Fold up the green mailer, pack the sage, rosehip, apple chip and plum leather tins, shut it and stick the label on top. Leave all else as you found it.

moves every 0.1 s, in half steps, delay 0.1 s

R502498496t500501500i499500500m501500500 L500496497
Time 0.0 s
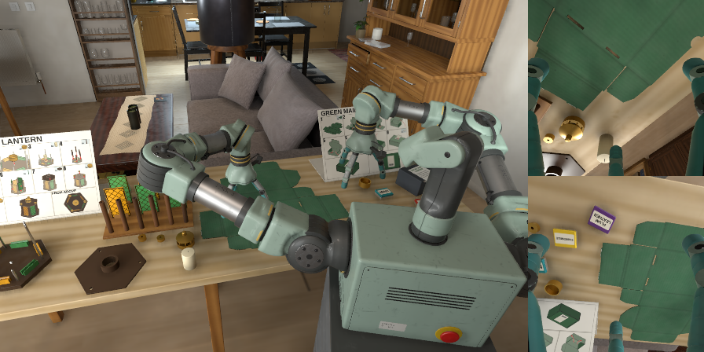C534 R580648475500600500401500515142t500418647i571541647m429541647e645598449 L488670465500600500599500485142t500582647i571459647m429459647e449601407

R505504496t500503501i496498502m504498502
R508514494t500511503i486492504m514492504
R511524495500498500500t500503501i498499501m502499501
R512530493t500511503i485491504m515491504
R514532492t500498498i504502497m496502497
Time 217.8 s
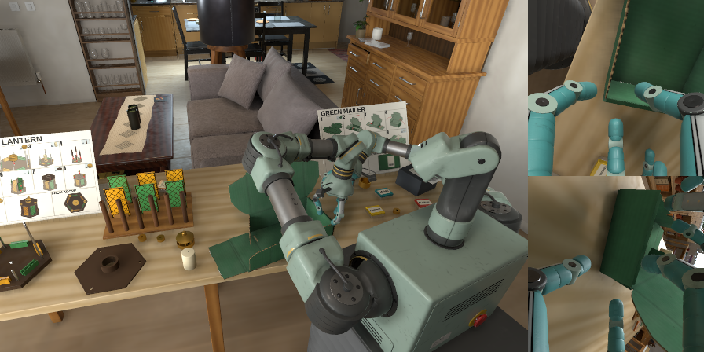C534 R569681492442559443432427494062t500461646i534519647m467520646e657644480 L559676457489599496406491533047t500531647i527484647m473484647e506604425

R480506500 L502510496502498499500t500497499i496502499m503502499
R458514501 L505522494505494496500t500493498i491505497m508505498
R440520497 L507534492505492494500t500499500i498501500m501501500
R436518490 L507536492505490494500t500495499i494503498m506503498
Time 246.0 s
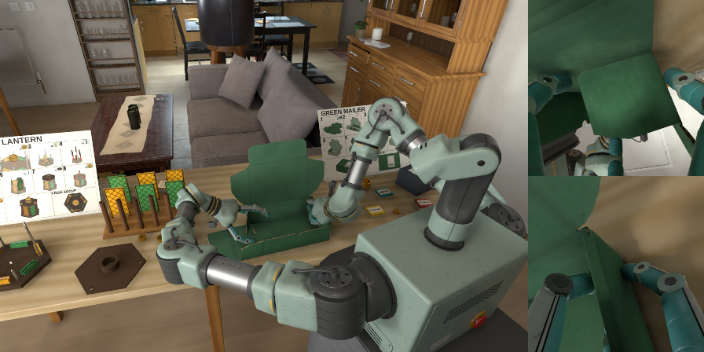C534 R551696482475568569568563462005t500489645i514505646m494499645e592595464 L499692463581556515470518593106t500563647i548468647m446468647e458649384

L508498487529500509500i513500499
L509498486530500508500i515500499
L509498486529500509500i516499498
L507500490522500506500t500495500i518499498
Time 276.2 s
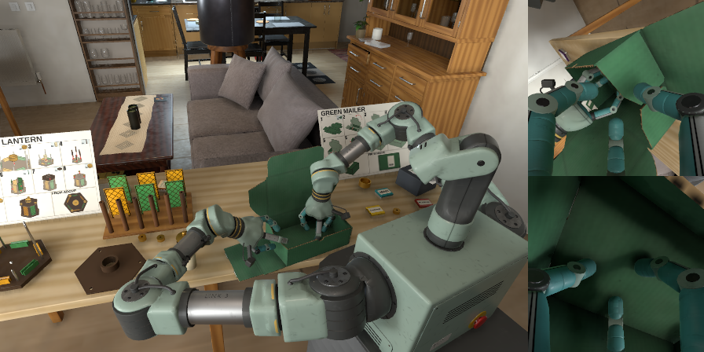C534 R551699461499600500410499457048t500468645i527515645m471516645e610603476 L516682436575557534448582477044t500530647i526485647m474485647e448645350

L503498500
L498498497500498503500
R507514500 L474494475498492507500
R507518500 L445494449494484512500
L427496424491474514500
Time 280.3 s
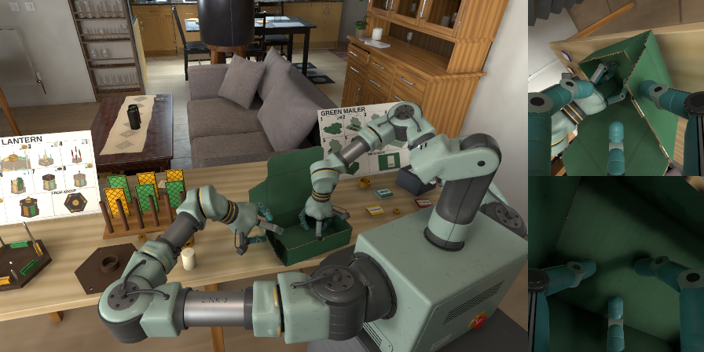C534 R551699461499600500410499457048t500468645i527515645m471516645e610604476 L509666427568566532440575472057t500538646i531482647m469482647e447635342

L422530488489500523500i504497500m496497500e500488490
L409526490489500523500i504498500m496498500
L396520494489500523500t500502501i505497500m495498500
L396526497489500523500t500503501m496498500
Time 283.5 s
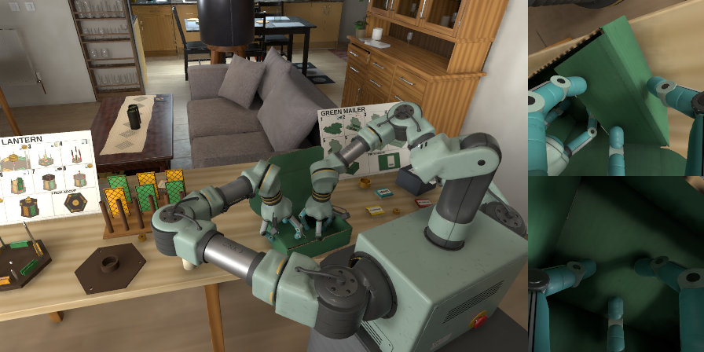C534 R551699461499600500410500457048t500468645i527515645m471516645e609603476 L523684445526596512413528460067t500543646i536480646m464479646e458628388

L507536502485500533500t500486497i486508496m515509496
L504540502486500528500t500493499i498502500m502502500
L503538500491500522500t500498501i506498503m494498503
L500534500495500514500t500500501i509496504m491496504
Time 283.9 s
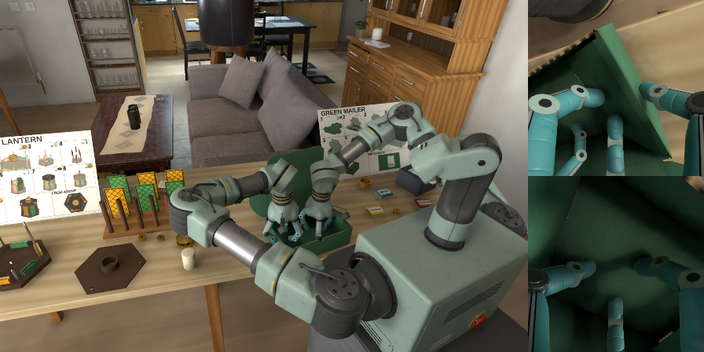C534 R551699461499600501410499457048t500467645i527515645m471516645e609603476 L522689445506600503410507458035t500535645i518489641m482488641e465624399

L499528498i508496503m492497503
L495522496498500501500t500501500i504499502m497499502
L494516495499500498500t500494499i493505499m507505499e491508492
L492512496500500497500t500487497i483511494m517511494e493504490
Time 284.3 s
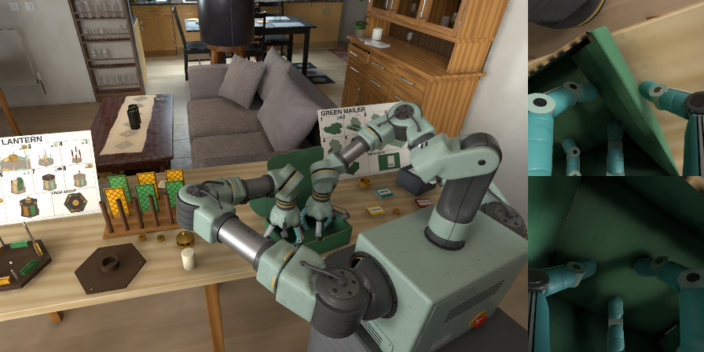C534 R551699461499600501410500457048t500468645i527515645m471516645e609603475 L522694445501600501409501458049t500536646i526484645m474484645e467625402

L492508496t500482495i478514490m522514490
L495506496502500496500
L495504496t500485496i487510494m513510494
L495504496t500485495
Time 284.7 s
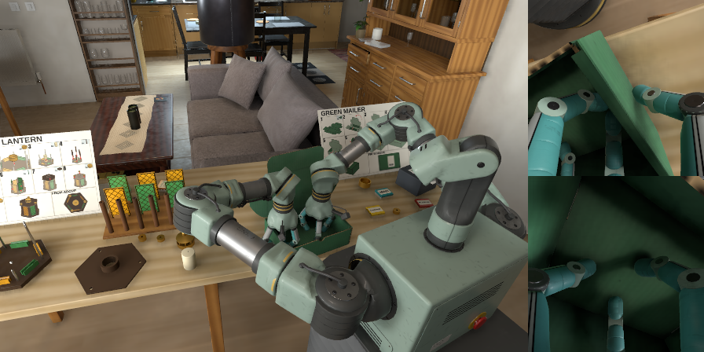C534 R551699461499600501410500457048t500468645i527515645m471516645e609604475 L521696444503600502410503457019t500527644i509490640m491490640e466626399

L494506495500500497500t500485495i491510495
L492508496500500497500t500484494i491511494m508511494
L491508494500500497500
L491510494500500497500
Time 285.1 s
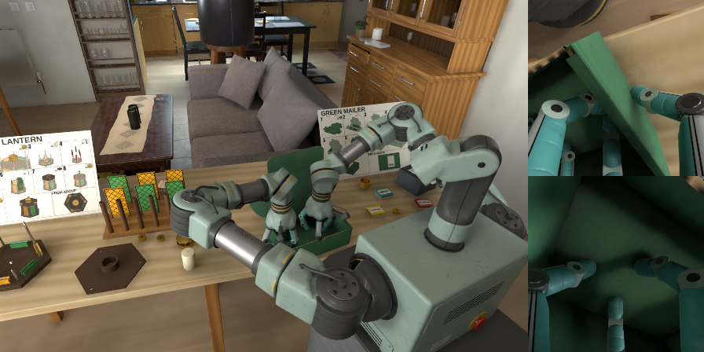C534 R551699461499600501410500457048t500468645i527515645m471516645e609604475 L520696444504600503410505458018t500525644i507489641m493489641e465626398

L490510493
L488510494500500497500t500486495i491514493m509514494
L487512492
L487512492
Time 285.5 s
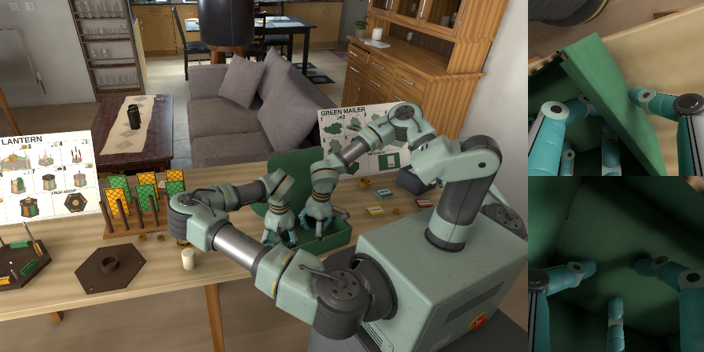C534 R551699461499600501410500457048t500468645i527515645m471516645e609604475 L519696443507600504409508458018t500523644i507487642m493487641e463627396

L488514494t500487494i490516492m510516492
L489514495495498504500
L491514494495498506500
hold
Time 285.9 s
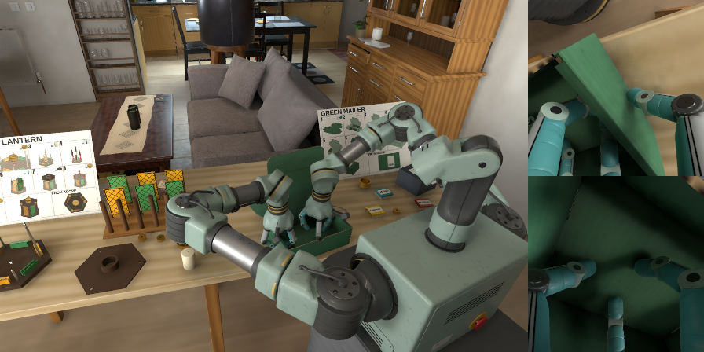C534 R551699461499600501410500457048t500468645i527515645m471516645e609604475 L519696443508600504409509458019t500521644i507485642m494485642e463627395

hold
hold
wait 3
L491508494
L491502494
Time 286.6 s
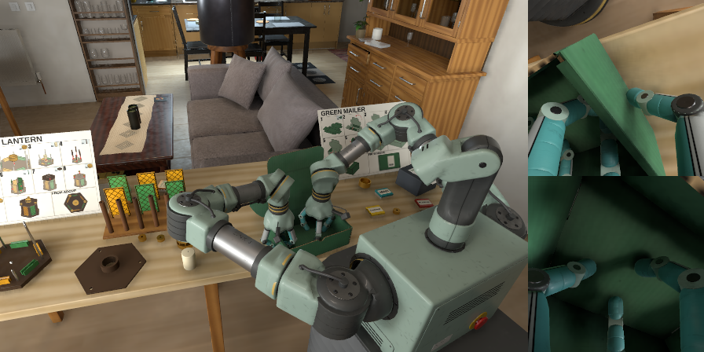C534 R551699461499600501410500457048t500468645i527515645m471516645e609604475 L519696443506600504409507458019t500521644i507485642m494485642e463627396

L491498494
L491494494
L491492494
Lt500487495i489517491m511517491
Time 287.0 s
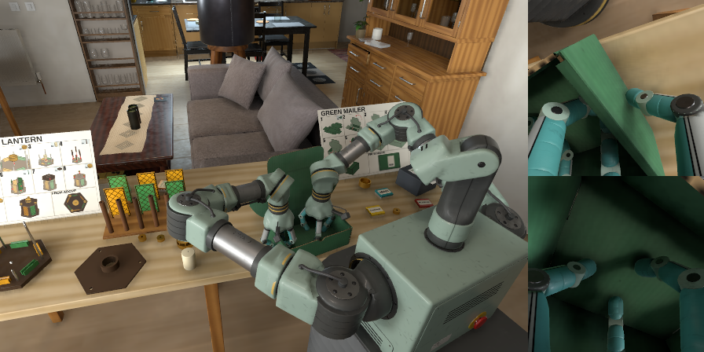C534 R551699461499600501410500457048t500468645i527515645m471516645e609604475 L519696443506600503409507458016t500520644i506487642m494487642e463626396

hold
hold
Lt500489495i488512491m512512491
Li487511492m513511492
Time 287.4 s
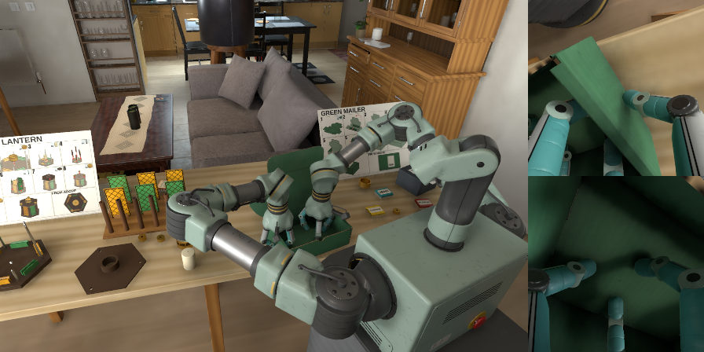C534 R551699461499600501410500457048t500468645i527515645m471516645e609604475 L518696443505600503410506458008t500516643i506491642m494491642e463626395

Lt500489495
Li487511491m514511491
Lt500488494i486511490
L499498498t500487494i485511490m515512490
L499506498
L499514498m515511489
L499522498i486513489m516511489
L499528498m514513489
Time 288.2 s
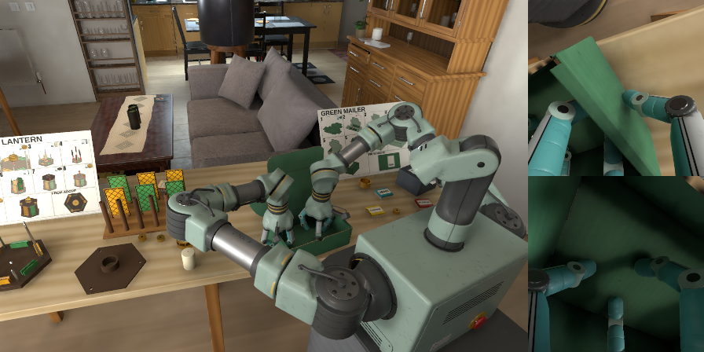C534 R551699461499600501410500457048t500468645i527515645m471516645e609604475 L518696443505600503410506458008t500516644i506492643m495492643e463626396

L499528498
hold
Li486513490
hold
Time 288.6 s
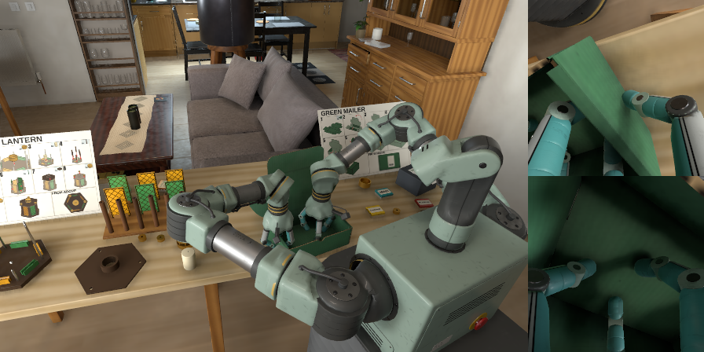C534 R551699461499600501410500457048t500468645i527515645m471516645e609604475 L518696443505600504410506458007t500516643i505492643m495492642e463627396

hold
L498510497499500498500t500484492i482516486m518516486
L498498497499500496500t500483492i481516485m519516485
L498494497505500484500t500483492
L498490497511500475500
L498492497512500476500i481514484m519514484
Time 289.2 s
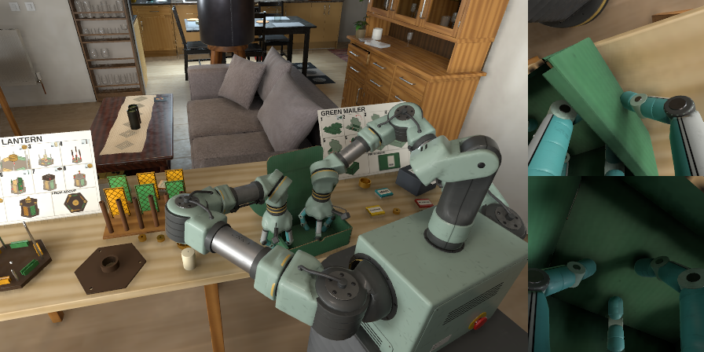C534 R551699461499600500410500457048t500468645i527515645m471516645e609604475 L518696443510599504410511458003t500514643i505494643m495494643e460629392

hold
Li480515483
hold
hold
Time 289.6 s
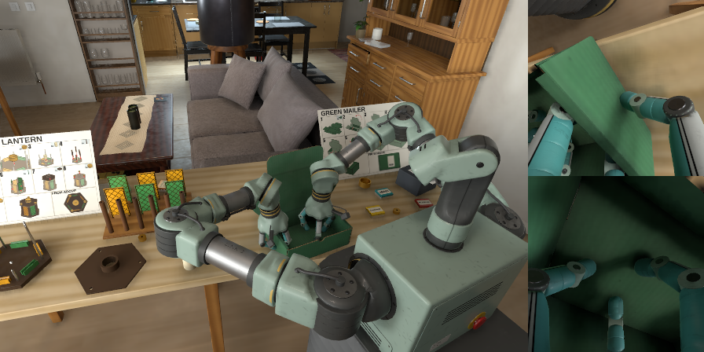C534 R551699461499600501410500457048t500468645i527515645m471516645e610604475 L517696442518598509411520458004t500513643i505493644m495493643e458631388

L504500499494500512500
L506506501486500525500
L507514502482500536500
L507522502483500537500
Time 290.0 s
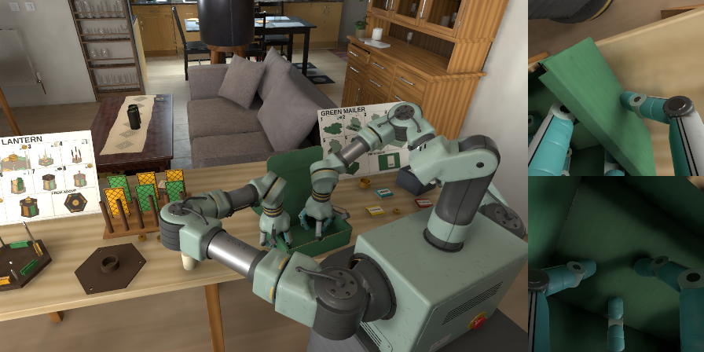C534 R551699461499600501410500457048t500468645i527515645m471516645e610604475 L517696442510599505410511458003t500513643i505493643m495493643e460629391

L506524501488500528500
L503526500492500516500i481514484
L502524499495500506500
L499524498
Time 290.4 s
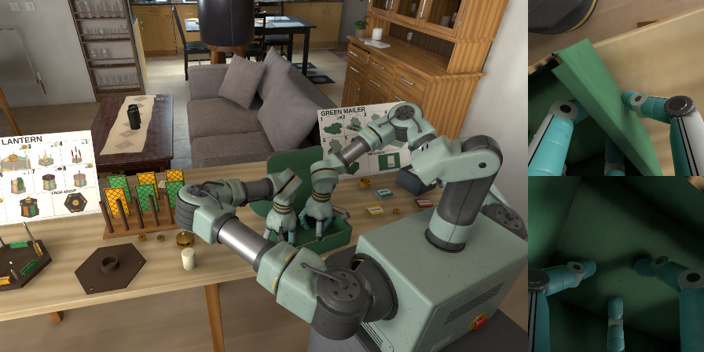C534 R551699461499600501410500457048t500468645i527515645m471516645e609604475 L518697443494600499410494458003t500514643i505495643m495494642e467624401

hold
hold
L499514498502500493500
L499504498507500485500t500488494i485510489m514510489
L499502498507500485500t500496498i495504497m505504497
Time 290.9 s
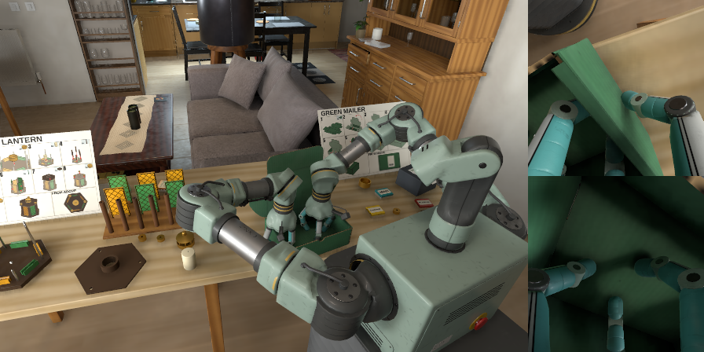C534 R551699461499600501410500457048t500468645i527515645m471516645e609604475 L518697443496600499410496458003t500514643i505495643m495495642e467624401

L499504498503500490500t500501500i501500500m499500500
Lt500502500i502499500m499499500
Lt500503500i502499500m498499500
Lt500504500i503499500m497499500
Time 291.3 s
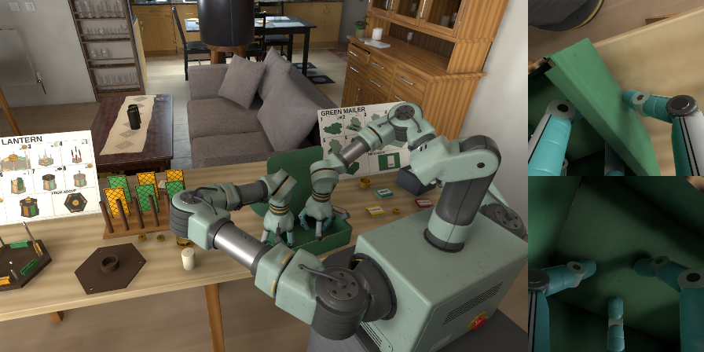C534 R551699461499600501410500457048t500468645i527515645m471516645e609604475 L518697443501600501409502458008t500516644i507493643m493493643e465626398

Lt500511502i514494502m486494502
Lt500509503i518493503m482493503
Lt500505502i514494502
Lt500501501i506498501m494498501
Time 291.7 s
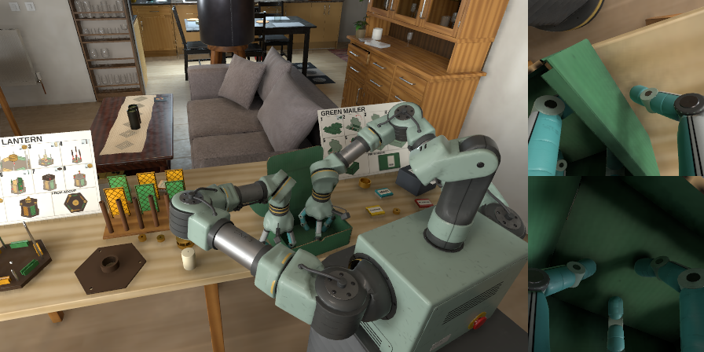C534 R551699461499600501410500457048t500468645i527515645m471516645e609604475 L518697443501600501409502458033t500526646i521487646m480487645e464627398

Li501500501m499500501
L503498500
Lt500501500
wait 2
L499464498502500499500t500498500i497502499m503502499
L496430498502500496500t500495498i492504497m507504497
L496400498t500499500i497502499m503502499
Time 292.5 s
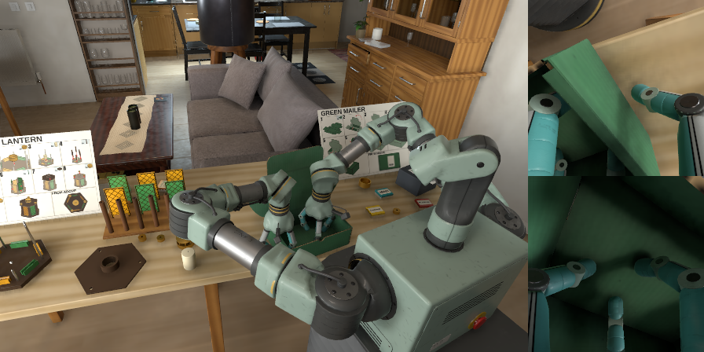C534 R551699461499600501410500457048t500468645i527515645m471516645e609604475 L518697442502600501409502458037t500527646i523487647m477487647e464626397

L499398498t500495499i493504498m506504498e502432486
L492412496498500504500t500501501i500500501m500500501e505436489
L485434493496500508500t500495498i493505497m507505497
L487472492t500502501i504498502m496498502
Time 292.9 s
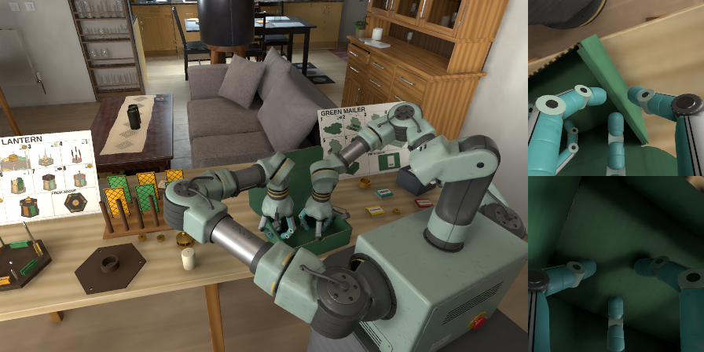C534 R551699461499600501410500457048t500468645i527515645m471516645e610604475 L517680442503600502410503458025t500523645i517490645m483490645e464615394

L494502495
L499516498
L503514500
L503516500
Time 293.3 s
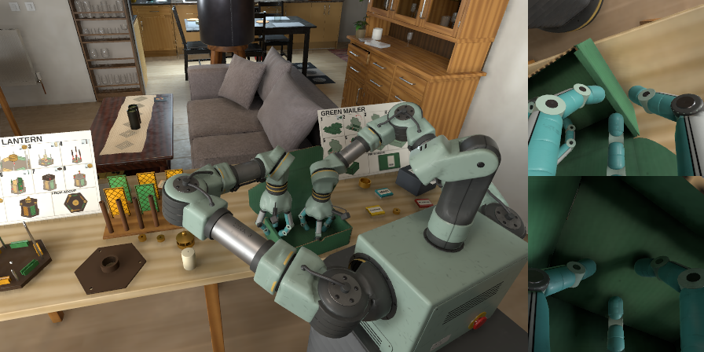C534 R551699461499600501410500457048t500468645i527515645m471516645e609604475 L514678441500600500409500458031t500524646i520488647m479488647e464613393

L503526500
L503534500
L501536502
L500536500
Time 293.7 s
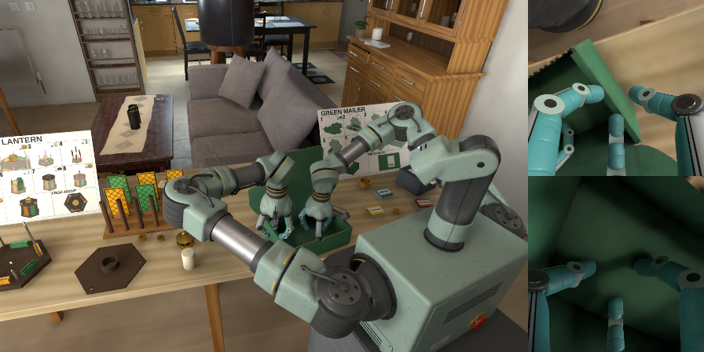C534 R551699461499600501410500457048t500468645i527515645m471516645e609604475 L515681441500600501409500458031t500524646i521489646m479489646e463615394

hold
Li500497502m500497502
L496528498i500496503
L496518498i500495504m499495503
L498508497
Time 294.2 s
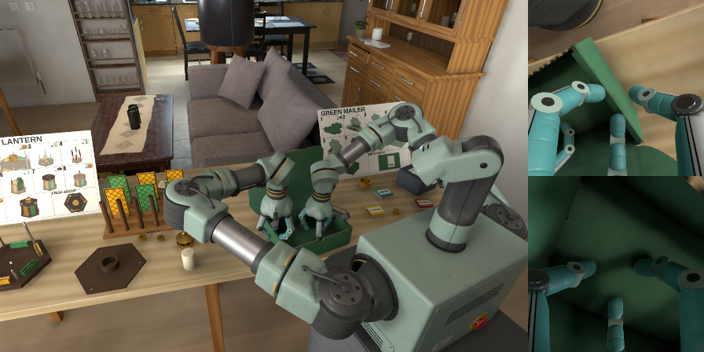C534 R551699461499600501410500457048t500468645i527515645m471516645e609604475 L515681442501600502409501458031t500524646i522491644m480490645e463616394

L498508497i499494504m499495503
Lm499495503
Li500495503
Lm498496502
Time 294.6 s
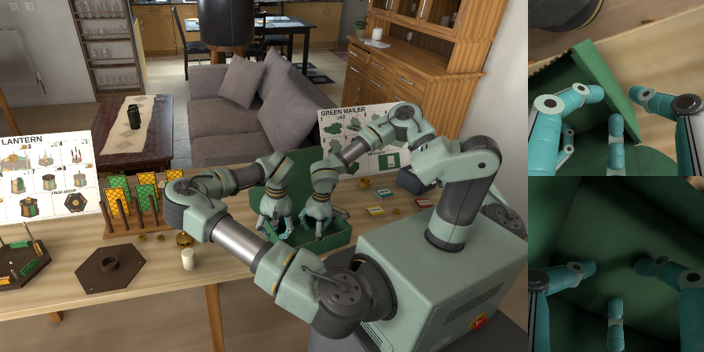C534 R551699461499600501410500457048t500468645i527515645m471516645e609604475 L515681441501600501409501458032t500524646i521488646m480488646e463615394

hold
L500512500i501496502
R508518497500504503500 L499512506498504501500
R509518496500508503500 L497512510498510501500
R510518493498512501500 L497512512500514503500m498497501
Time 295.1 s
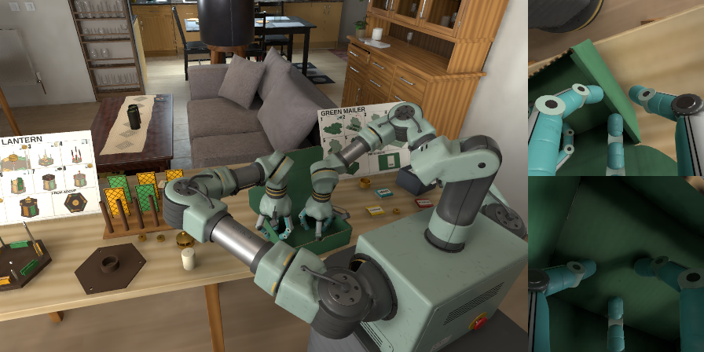C534 R551699461499600501409500458049t500467645i527515644m471516645e609604475 L514681441501600500409501459032t500524646i521487647m480487647e463615394

R512518489497516502500 L495512514501514502500i501497501
R512518486497516502500 L495512514501514502500i499497501m496498501
R512518486497516502500 L493512515501514502500m497499501
R512518486497516500500 L493512515501514502500i495498500m497500501
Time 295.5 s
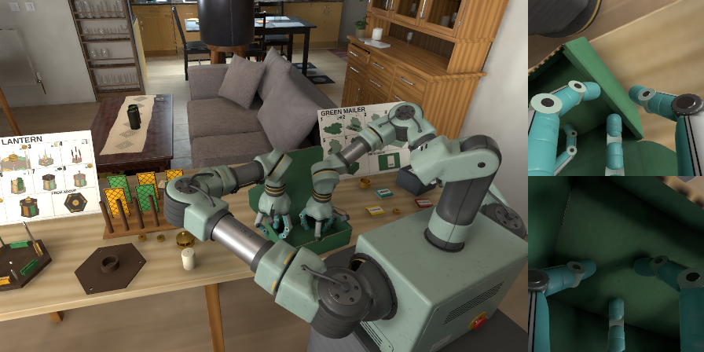C534 R551699461498600501406499465050t500468645i527514644m470518645e610604475 L514681443501600500406501467036t500524646i525487648m480486647e464615394

R512518486497516500500 L493512515502514503500m499502500
R511518482497516500500e518554521 L492512516502514503500i492499500m501502499
R511518485496516501500e534586532 L492512516502514503500i489500499m502502499
R512518489496512501500e535586531 L493514515i488501499
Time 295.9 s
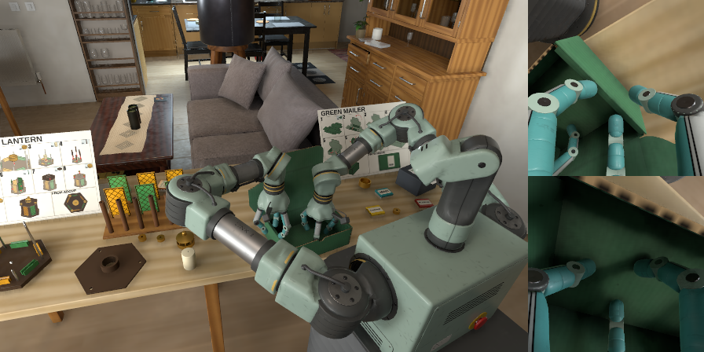C534 R551699459498600502404499473053t500467645i526515645m466520646e610605476 L513681445501600499403501475039t500524646i529484648m478487647e465614395

R510516493 L495510511i486503497
R503504490 L494488502505502504500i485504497
R496486488 L489462495i484504497
R497446480 L486440481i492503498
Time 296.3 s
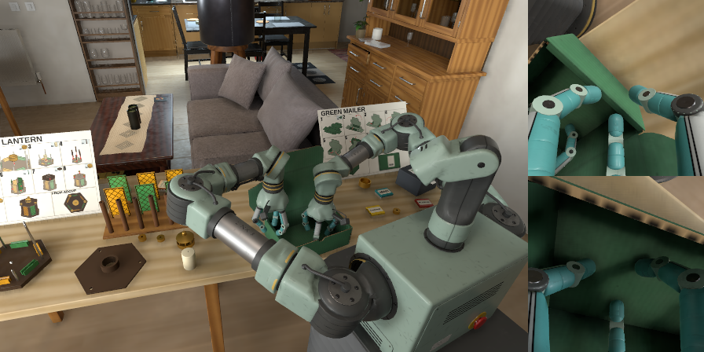C534 R552699459498600501403498477054t500466645i528516645m466520646e614613479 L512680446501600499402501478031t500524646i518486646m479488647e465614396

R503400473i503502501 L485432469i503501500
R516368468t500498501i502501501m500500501 L488450469i507500501
R525370467i502501500
R523410478
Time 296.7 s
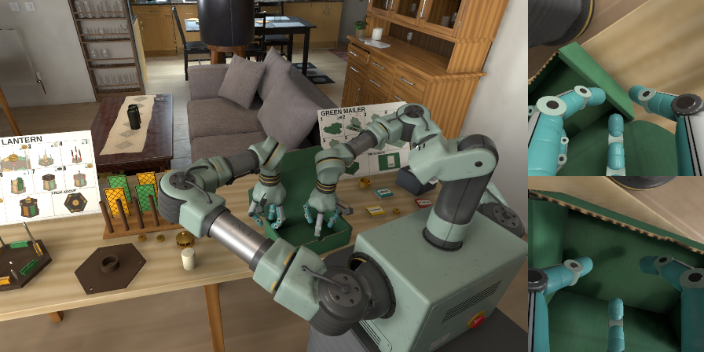C534 R553681453498600500403498477058t500462647i532518647m468518647e617602477 L509670442500600501402500478031t500524646i519488646m479488647e463608389

hold
R506488498
hold
hold
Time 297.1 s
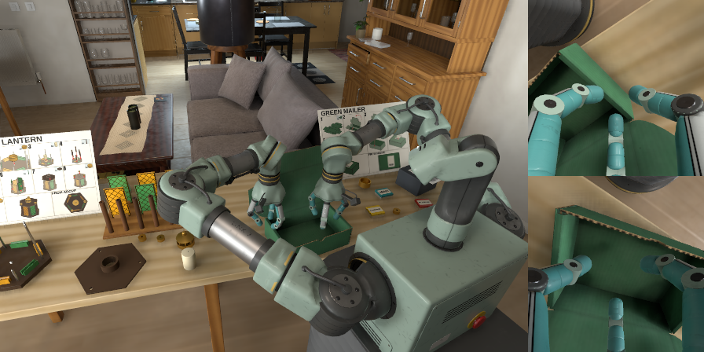C534 R554676452498600500403498477059t500462647i533519646m468519647e619598476 L509671442500600500402500478032t500524646i520488646m479488647e463608389

hold
hold
hold
L500496497
hold
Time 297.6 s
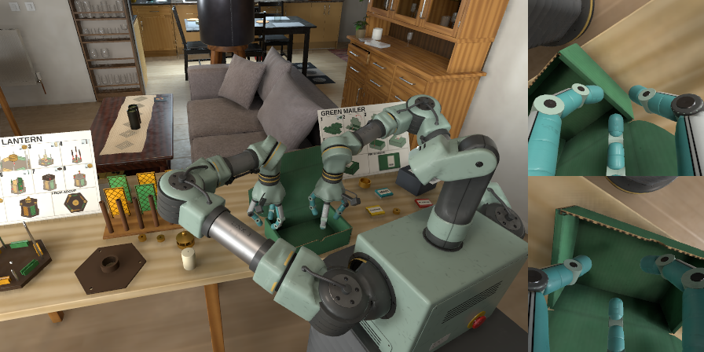C534 R554675452498600500403498477059t500462647i533519646m468519647e619598476 L509670442500600500402500478032t500524646i520488646m479488647e463608389

hold
hold
hold
R548496507500502500500t500499499i501501500m499501499 L495498484500496500500t500502500i503499500m498499499
R593494519500504497500t500498499i502501500m498502499 L488498469500492500500t500504500i504498500m496498499
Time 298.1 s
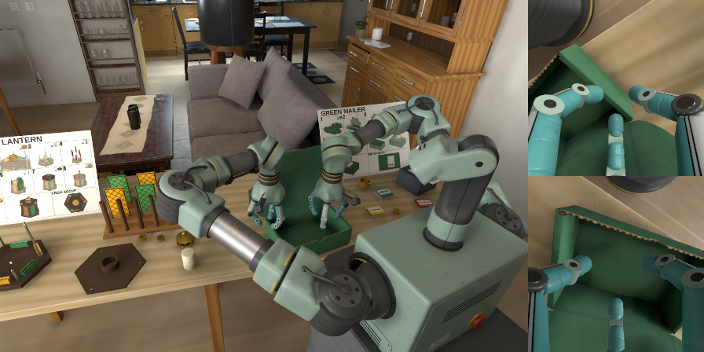C534 R555676452498600500403498477059t500462647i533519646m468519647e619598476 L509670442500600500402500478032t500525646i521488646m479488647e463608389

R632494527500506497500t500498500e629492510 L482496456500488500500t500504500i504498500m496498500
R641494530500506497500t500498500i502501500m497501500e640494502 L483494453500488500500t500504500i504498500m496498500
R641494530499508498500e646498492 L481494454498488501500t500504500i504498500m496498500
R640494529500510497500t500498500i502501500m498501500 L480496455498488501500t500504500i504498500m496498500
